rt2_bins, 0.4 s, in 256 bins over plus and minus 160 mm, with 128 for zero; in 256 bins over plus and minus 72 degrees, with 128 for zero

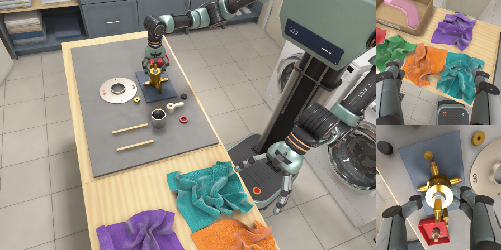R 458 -482 100, 0 0 -100, 88 -48 0, 41, tips 0 -29 145, 12 29 146, -12 29 146. L 603 239 269, 58 0 -82, 0 -100 0, 126, tips 0 75 145, 12 -74 147, -12 -74 147. Base. Camera 994 346 933, -43 -46 -78, -78 62 7

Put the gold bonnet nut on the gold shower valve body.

0 129 128 128 128 128 49 202 128 128 128 128 128 128 128 128 128 128 128 128 128 128 128 0 128 128 128 128 128 128 128 128 128 128 128 128
